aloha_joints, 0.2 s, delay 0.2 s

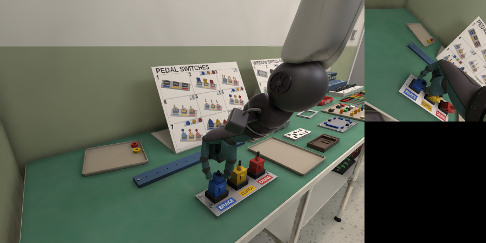R joints 48 42 17 135 -4 -31 -18, 391 -149 70, 0 0 -100, 96 -28 0, 4, tips 1 33 125, 30 58 126, 6 45 70, -10 42 62, -21 41 55. Torso joints 765. Base. Camera 265 191 330, 50 -78 -36, -84 -54 0
[0.844, 0.737, 0.302, 2.358, -0.079, -0.537, -0.320, 0.04, 0.001, 0.033, 0.125, 0.030, 0.058, 0.126, 0.006, 0.045, 0.070, -0.010, 0.042, 0.062, -0.021, 0.041, 0.055, 0.765, 0.000, 0.000, 0.000]

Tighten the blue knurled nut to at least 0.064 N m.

[0.844, 0.737, 0.302, 2.358, -0.078, -0.537, -0.319, 0.00, 0.011, 0.041, 0.124, 0.024, 0.049, 0.124, 0.006, 0.045, 0.069, -0.010, 0.042, 0.062, -0.021, 0.041, 0.055, 0.765, 0.000, 0.000, 0.000]
